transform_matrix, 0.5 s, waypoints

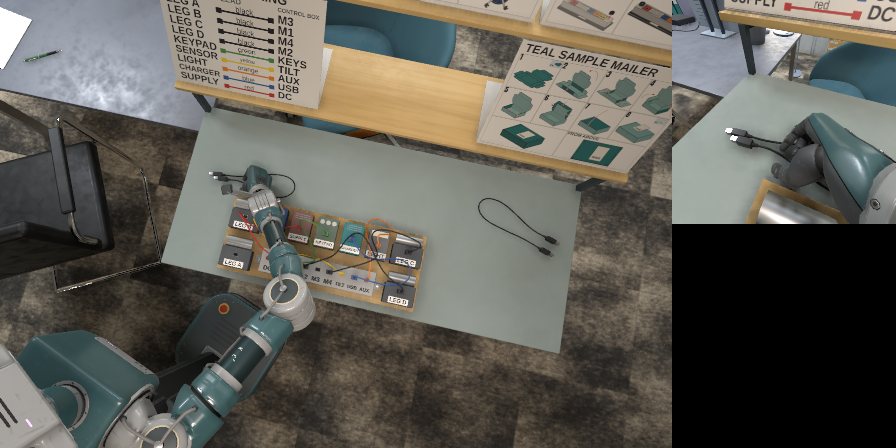R 579 146 879, -27 44 -85, 92 37 -10, 11, tips 15 28 125, 15 65 125, 6 43 75, -10 40 66, -21 39 60. Base. Camera 453 -284 2155, 13 9 -99, 54 -84 -1
matrix: -0.273 0.923 -0.272 0.579 0.815 0.372 0.445 0.146 0.512 -0.101 -0.853 0.879; gripper: 0.011; thumb: 0.015 0.028 0.125; index: 0.015 0.065 0.125; middle: 0.006 0.043 0.075; ring: -0.010 0.040 0.066; little: -0.021 0.039 0.060
base: 0.000 0.000 0.000

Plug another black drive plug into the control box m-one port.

matrix: -0.298 0.930 -0.215 0.560 0.682 0.364 0.634 0.204 0.668 0.042 -0.743 0.873
